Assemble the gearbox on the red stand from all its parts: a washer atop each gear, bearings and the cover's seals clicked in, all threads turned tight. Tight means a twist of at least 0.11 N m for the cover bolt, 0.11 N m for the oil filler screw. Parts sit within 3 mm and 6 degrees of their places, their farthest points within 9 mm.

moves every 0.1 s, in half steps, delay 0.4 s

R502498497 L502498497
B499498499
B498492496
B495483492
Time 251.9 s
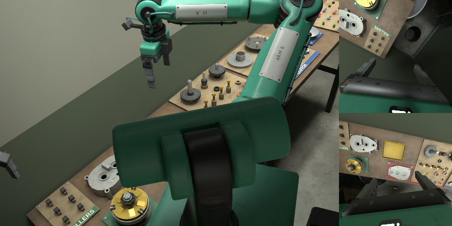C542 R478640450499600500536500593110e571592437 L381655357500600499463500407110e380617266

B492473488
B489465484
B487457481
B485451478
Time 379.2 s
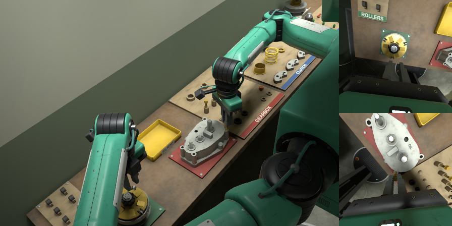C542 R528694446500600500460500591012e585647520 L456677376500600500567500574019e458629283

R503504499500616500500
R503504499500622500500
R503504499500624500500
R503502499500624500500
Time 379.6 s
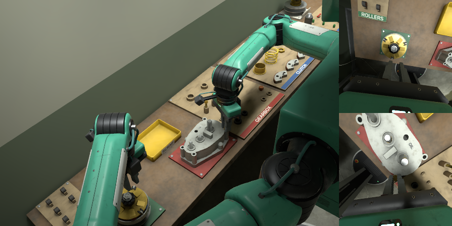C542 R528700446500600500472500596012e586650519 L456677376500600500567500574019e458629283

R503502499500622500500
R503502499500622500500
R503502499500622500500
R503502499500622500500e498500499
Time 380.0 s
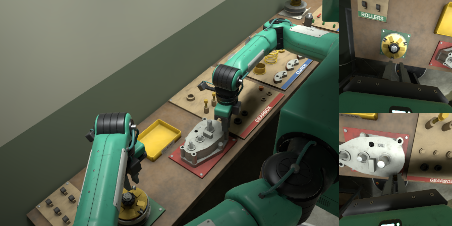C542 R528700446500600500553500585012e587655518 L456677376500600500567500574019e458629283

R501502498500624500500e497496501
R501502498500624500500
R501502498500624500500e501516496
R501504498498622499500e499492502
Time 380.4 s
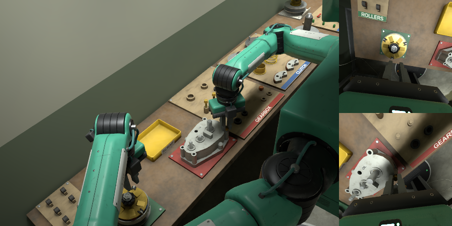C542 R528700447499600500599501514012e588660517 L456677376500600500567500574019e458629283

R501504498498622499500
R501502498500624500500
R501502498500624500500e498498499
R501504498500624500500e498486503
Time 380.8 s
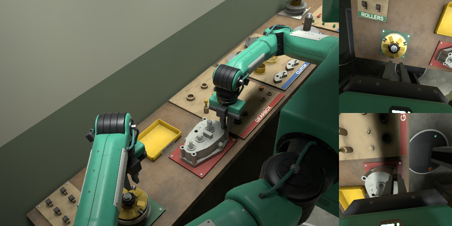C542 R529700447499600500574501433012e587660517 L456677376500600500567500574019e458629283

R500502500500622500500
R500502500500624500500
R500504500500624500500e500498500
R500504500500624500500e499492502
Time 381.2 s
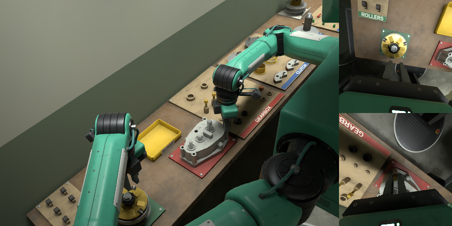C542 R529700446499600500496500400012e587660517 L456677376500600500567500574019e458629283

R502504501498622499500
R502502501498614499500
R502502501500576500500
hold
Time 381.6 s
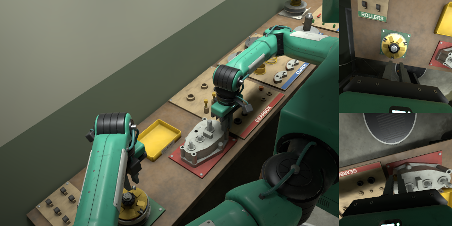C542 R529700446499600500421500439012e587659517 L456677376500600500567500574019e458629283

hold
hold
R503498499
hold
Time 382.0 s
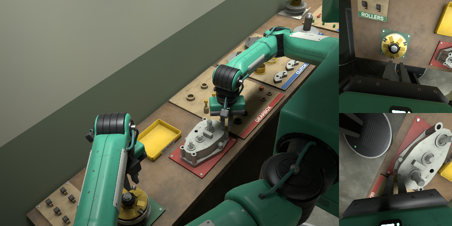C542 R528700446499600500400499508012e588662517 L456677375500600500567500574019e458629283

hold
hold
R502498501500500500510
R502498501500500500507
hold
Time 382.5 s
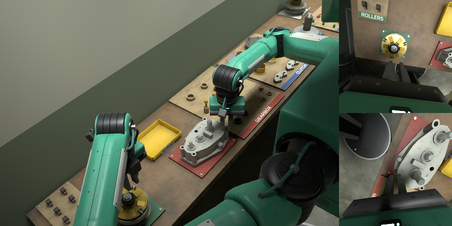C542 R528700446499600500401499510012e587662517 L456677376500600500567500574019e458629283

hold
R504498501500482500500
R504494501500438500500
R502492501500398500500
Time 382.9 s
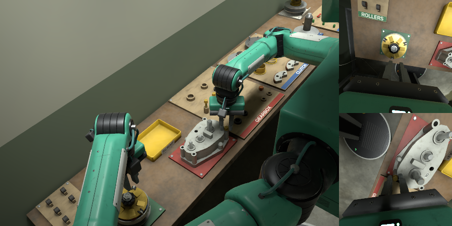C542 R528700446500600500401500510019e587662517 L456677376500600500567500574019e458629283

R502494501500382500500
R502498501499380502500
R503500499499378502500
R503498499499378502500
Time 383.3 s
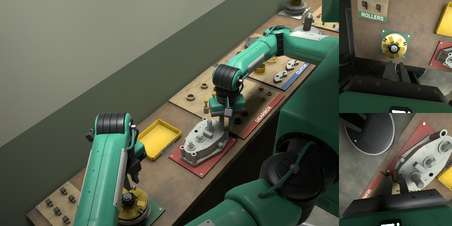C542 R529700446500600500402500482019e587661517 L456677376500600500567500574019e458629283

R503498499500378500500
R502498501500378500500e497476505
R502498501499378502500
R504498501499378502500
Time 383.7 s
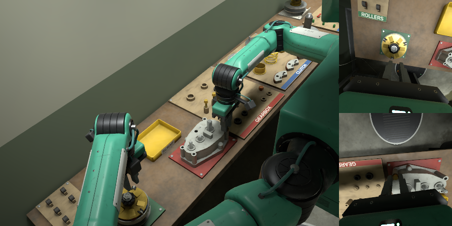C542 R528699446500600500450500413019e587656518 L456677376500600500567500574019e458629283

R504498501499378502500
R503500499500378500500
R502500501500380500500e496478502
R502498501499378502500
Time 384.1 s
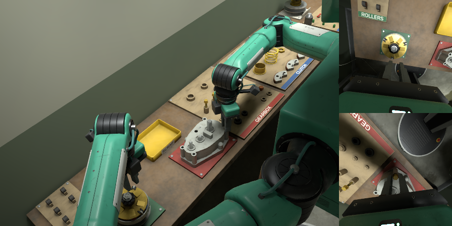C542 R528699447500600500534500406019e586651519 L456677376500600500567500574019e458629283

R503498499499378502500
R503498499500378500500
R503498499500378500500
R503498499500378500500
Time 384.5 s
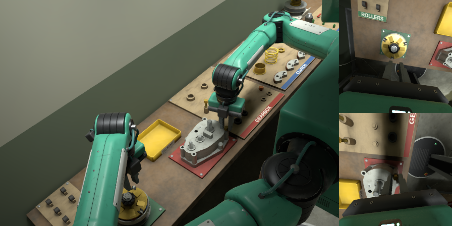C542 R528699447500600500594500466019e586648520 L456677376500600500567500574019e458629283

R503498499499378502500
R503498499499380502500e501482503
R503500502500380500500
R502500501500378500500
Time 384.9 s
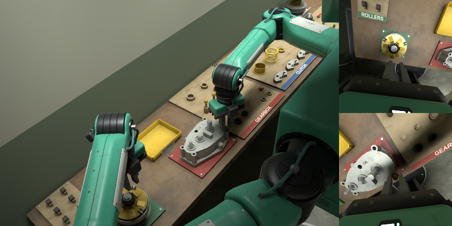C542 R528699446500600500586500551019e585644520 L456677376500600500567500574019e458629283

R503498499500378500500
R503498499500396500481
R503498499500440500500
hold
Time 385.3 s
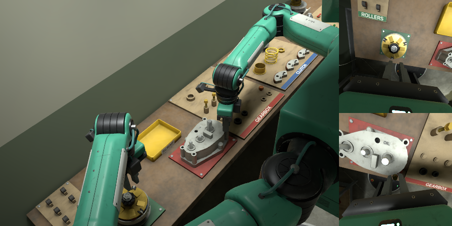C542 R528699447499600500518500598019e585641520 L456677376500600500567500574019e458629283

hold
R502500501500518500500
R502500501500564500500
R502500501500602500500
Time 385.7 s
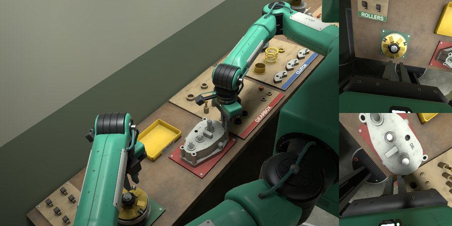C542 R528699446500600500459500591012e585639520 L456677375500600500567500574019e458629283

R502500501500620500500e501510498
R502500501500624500500
R502500501501624498500
R502500501501622498500
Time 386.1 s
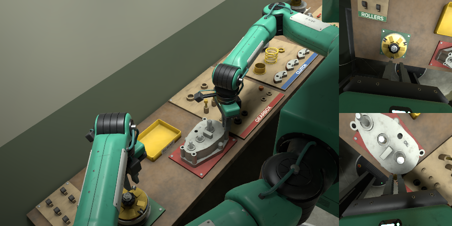C542 R528699446500600500487500599012e585640520 L456677375500600500567500574019e458629283

R502500501501624498500
R502500501502624501500
R503500502502622501500
R503500502500622500500e504510501
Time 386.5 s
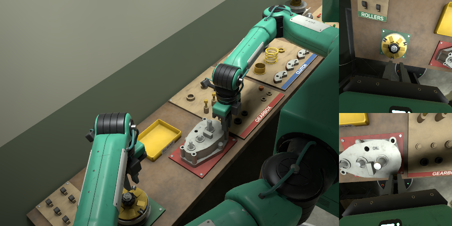C542 R528699446500600500567500574012e585642520 L456677375500600500567500574019e458629283

R503500502501622498500
R503500502501622498500
R503500502501622498500
R502500501501622498500
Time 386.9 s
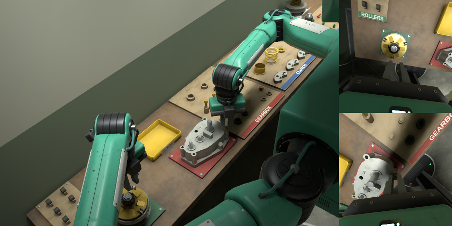C542 R528699446500600500600500496012e586646520 L456677375500600500567500574019e458629283

R502500501501622498500
R502500501500622500500
R502500501502622501500
R502500501503622499500
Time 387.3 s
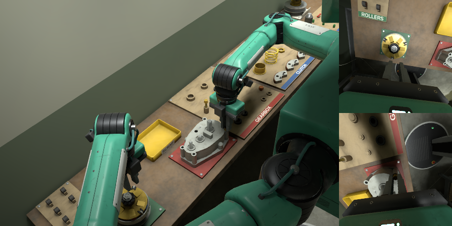C542 R528699446500600500561500421012e586649520 L456677375500600500567500574019e458629283

R502500501501622498500
R502500501500622500500
R502500501500622500500
R502500501500622500500e502518494
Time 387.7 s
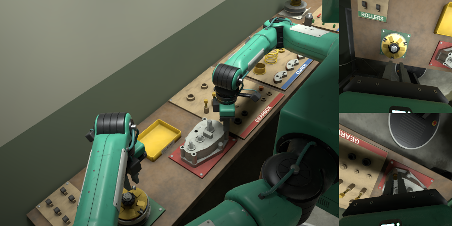C542 R528699446500600500479500402012e587653519 L456677376500600500567500574019e458629283

R502500501501622498500
R502498501501604498500
R502498501500560500500
hold
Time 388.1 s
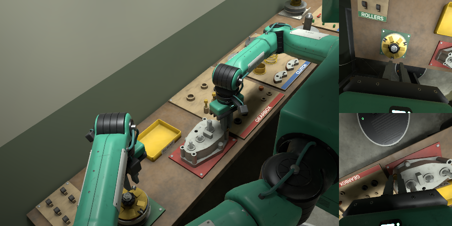C542 R528699446500600500411499454012e587658518 L456677376500600500567500574019e458629283

hold
R502498501502500501510
R502498501502500501507
R503500499500496500500
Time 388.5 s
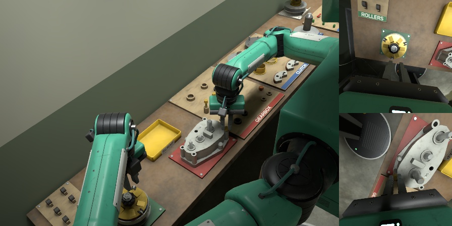C542 R528700446500600499401500511012e588662517 L456677376500600500567500574019e458629283

R503500499500460500500
R503500499500414500500
R503498499500386500500
R503498499499378502500
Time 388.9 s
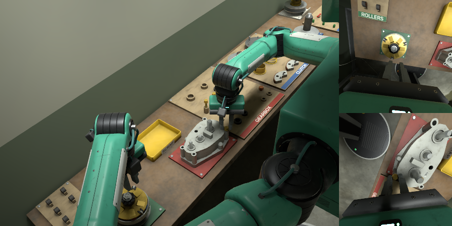C542 R528699447500600500401500511019e587662517 L456677376500600500567500574019e458629283

R503498499499378502500
R504498501500378500500
R503498499500378500500
R503498499499378502500e500472507
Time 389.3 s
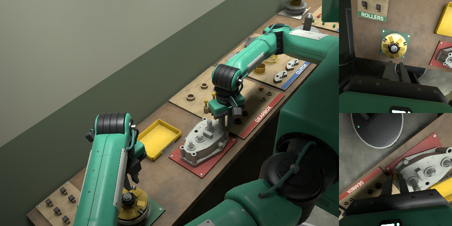C542 R528700447500600500412500452019e587659517 L456677376500600500567500574019e458629283

R502498501499378502500
R504498501500378500500
R503498499500378500500
R503500499499378502500
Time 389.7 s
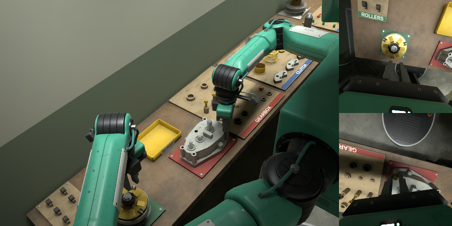C542 R528700446500600500481500402019e586655518 L456677376500600500567500574019e458629283

R502498501499380502500
R502498501500378500500
R503498499500378500500
R503500499498378499500
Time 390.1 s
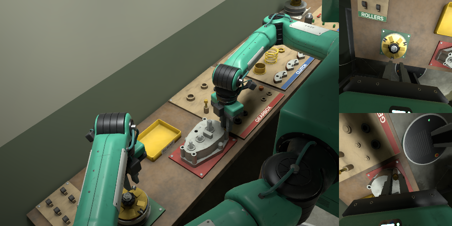C542 R528700446500600500563500422019e586649519 L456677376500600500567500574019e458629283

R504498501500378500500
R503498499499378502500e497480501
R503498499499378502500
R502498501500378500500
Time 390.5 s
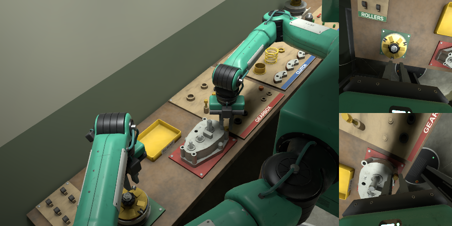C542 R528699446500600500600500498019e586646520 L456677376500600500567500574019e458629283

R502500501500378500500
R502500501500378500500
R503498499499378502500
R504498501499382502481
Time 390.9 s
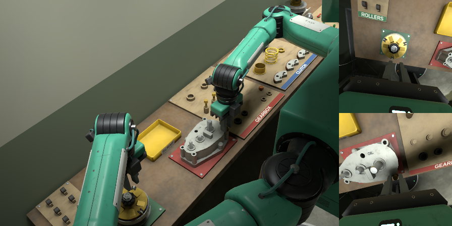C542 R528699446499600500566500575019e585643520 L456677376500600500567500574019e458629283

R504498501500418500500
R503500502501464498500
hold
R502500501500504500500
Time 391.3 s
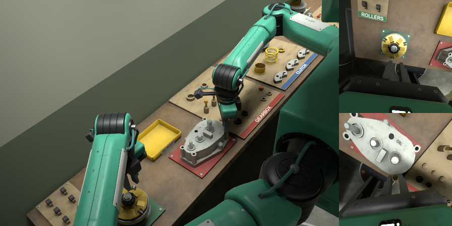C542 R528699446499600500484500599019e585640520 L456677376500600500567500574019e458629283

R502500501500540500500e498498499
R502500501500586500500
R502500501502614501500
R502500501502622501500
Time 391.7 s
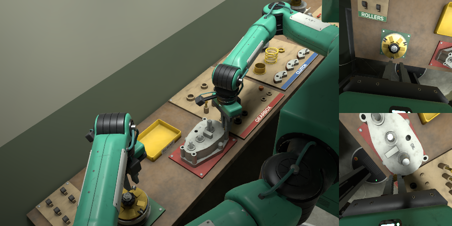C542 R528699446500600500459500591012e585639520 L456677375500600500567500574019e458629283

R502500501500624500500
R502500501500624500500
R502500501501622498500
R502500501501620498500
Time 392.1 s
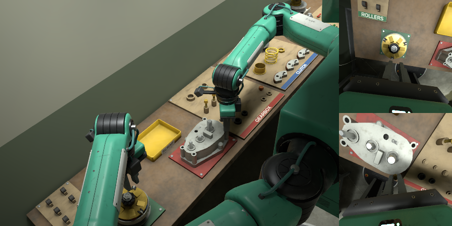C542 R528700446500600500519500598012e585640520 L456677376500600500567500574019e458629283

R503500502500622500500e504508501
R503500502502622501500
R503500502503622499500
R503500502501622498500
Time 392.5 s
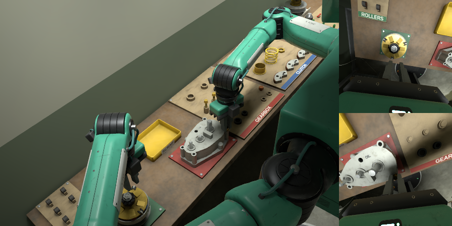C542 R528700446500600500587500549012e586644520 L456677376500600500567500574019e458629283

R502500501500622500500
R502500501501622498500
R502500501501624498500
R502500501501622498500
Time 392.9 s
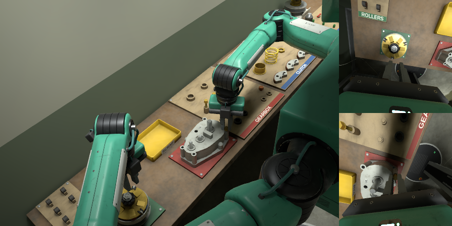C542 R528700446500600500593500464012e586646520 L456677375500600500567500574019e458629283

R502500501502622501500
R502500501502622501500
R502500501500622500500
R502498501501622498500e499518494
